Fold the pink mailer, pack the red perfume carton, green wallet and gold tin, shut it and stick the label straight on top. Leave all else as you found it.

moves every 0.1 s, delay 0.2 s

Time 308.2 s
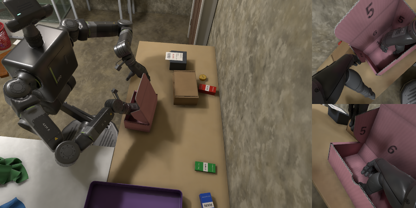C554 R483757418510599514595486529026t515526624i521568625m504568626r488569622l473571609e415709335 L479730453483599505406483529096t515512623i521395624m504394625r487393622l471396602e458698535

L498496471499490493500
L501494461499486492500
Rt502495501 L508493461499485494500e520493454
L515495463500483495500e520481455
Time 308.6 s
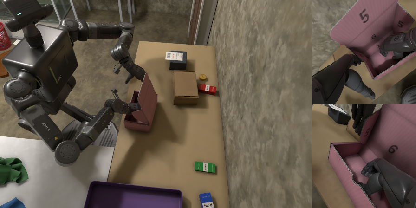C554 R483757418510599514595486529027t515526624i521568625m504568626r488569622l473571609e415709335 L479730447489599502403488521096t515512623i521395624m504394625r487393622l471396602e461700529

L520499466500482495500e518474458
L525502471500482496500e514474462
Rt501494502 L529505475500484498500e509482467
L533508482500487498500e504492474
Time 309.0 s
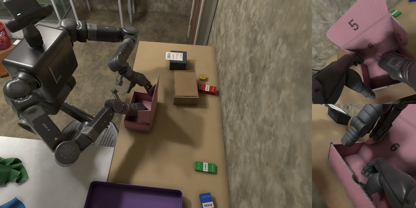C554 R483757418510599514595486529026t515526624i521568625m504568626r488569622l473571609e415709335 L483728434495600500400495501096t515512623i521395624m504394625r487393622l471396602e468694512

L532511489500492497500i501498499
L522508495500496497500
Rt501493502 Li500498499
L503502501i500496499
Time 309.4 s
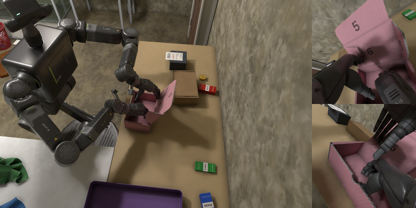C554 R483757417510598514595486529026t515527624i521568625m504568626r488569622l473571609e415708335 L496731426499600500402499482096t515512623i521399625m504394625r487393622l471396602e470690501

L499501503500501500500i500496499
Rt501492501 L486497509500506501500i500497499
Rt500492501 L472492516500511503500i500498500
L464490524500515505500i500499500
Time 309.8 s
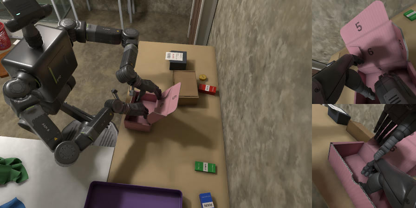C554 R483757417510598514595486529026t515527625i521568625m504568626r488569622l473571609e415708335 L497731426500600500402500482096t515512623i521400625m504394625r487393622l471396602e470690500

Rt500492501 L465491529500517505500i500501500e494495541
L469491534500518505500i500502500
L473490537500517505500i500504501
L474489540500514505500i500497500
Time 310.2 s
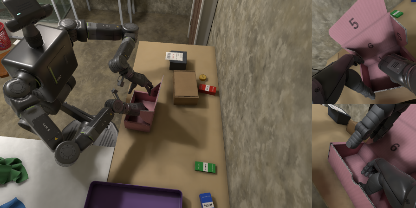C554 R483757418510599514595486529027t515526624i521568625m504568626r488569622l473571609e415708335 L484728435495600500400495502096t515512623i521400625m504394625r487393622l471396602e469690511

L477489537500511504500i500494499
L485492524501507503500i500493498
hold
Rt501492502 L500499500
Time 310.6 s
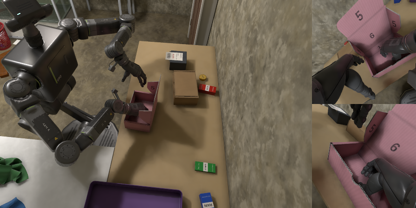C554 R483757418510599514595486529027t515526624i521568625m504568626r488569622l473571609e415708335 L474724450491600501402490520096t515512623i521397625m504394625r487393622l471396602e463687530

L501500499500500500500
hold
hold
R499494499t500487502i500504500m500504500r500504500l500504500 L516501520500507499500t500495501i500510501m500506500r500506500l501504502
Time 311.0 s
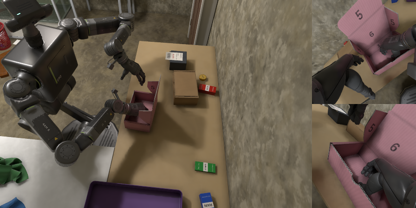C554 R483757418510599514595486529027t515526624i521568625m504568626r488569622l473571609e415708335 L473723451490599502403490521096t515512623i521394624m504394625r487393622l471396602e462686533

R499474499e505485495 L530502539499513498500t500489501i500516501m500512500r500511500l501508504
R500453500500500499500t500487501 L538502553498517498500t500488501i500514501m500512500r500512500l501508504
R497444501t500503499 L536502554498517497500t500488500i500505500m500512500r500511500l500506503
R487450497498502501500t500507499 L535502552498517497500t500495500i500503500m500505500r500505500l500507503e457489544
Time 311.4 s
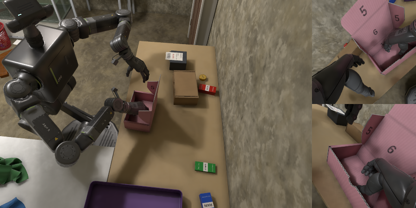C554 R483754417509599514595487529039t515516626i521570625m504571626r488572622l473574610e416707335 L479724457491600503405491529089t515507624i521404625m504400625r487400622l472400604e457686542

R476461493496504502500t500507499 L535502551499517497500t500499500i500501500m500501500r500504500l500503501
R464473489493506504500t500504499 L535501550499517497500t500493500i500505500m500502500l500503501
R456482484491508505500e499482492 L536502550499517496500t500498500i500501500m500502500
R458488472492507505500 L536502550498517496500t500494500i500503500
